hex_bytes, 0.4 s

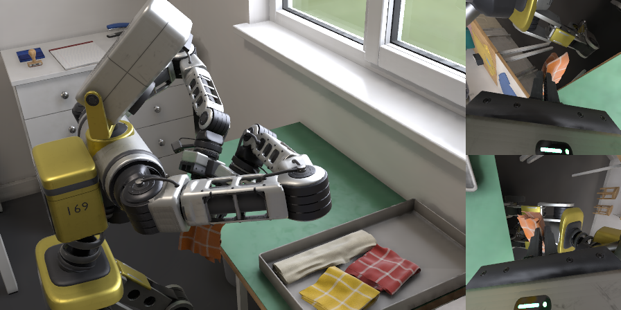R -80 756 1007, -53 76 -37, -56 -64 -53, 7. L -133 755 1064, -28 74 -61, 55 64 53, 5. Base. Camera 875, -3 50 86, 100 5 0

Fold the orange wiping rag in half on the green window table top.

8197348FB800800800F6583E8D18F0800800800F0A800800800
